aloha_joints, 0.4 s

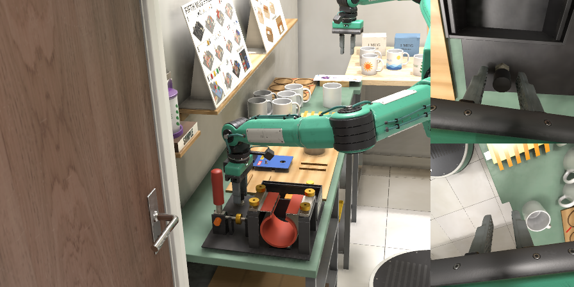R joints 144 63 -126 120 115 -91 -35, 454 -328 285, 0 -1 -100, 100 -8 0, 28. L joints 93 63 -106 85 92 -76 -159, 619 483 42, 2 0 -100, 2 100 0, 42. Torso joints 567. Base. Camera 69 1851 849, 38 -84 -39, -92 -38 -7
[1.630, 1.099, -1.849, 1.490, 1.605, -1.332, -2.780, 0.38, 2.506, 1.095, -2.198, 2.090, 2.013, -1.590, -0.618, 0.25, 0.567, 0.000, 0.000, 0.000]

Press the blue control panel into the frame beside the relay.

[1.701, 1.170, -1.830, 1.605, 1.537, -1.303, -2.715, 0.38, 2.508, 1.094, -2.197, 2.087, 2.015, -1.593, -0.619, 0.25, 0.566, 0.000, 0.000, 0.000]
